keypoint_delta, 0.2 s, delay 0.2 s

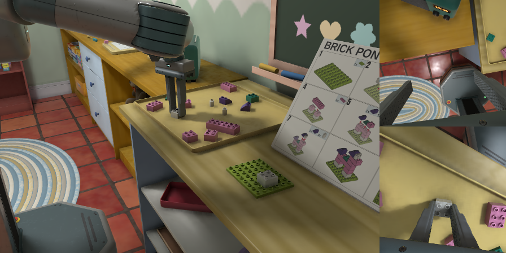R -58 417 1063, 1 100 0, -72 1 69, 30. L -253 125 1428, 0 100 0, 41 0 -91, 128. Base. Camera 442, -2 41 91, 100 5 0

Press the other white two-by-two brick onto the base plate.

R509469484477500521521499479 L500500500500500500500500500 B500500500
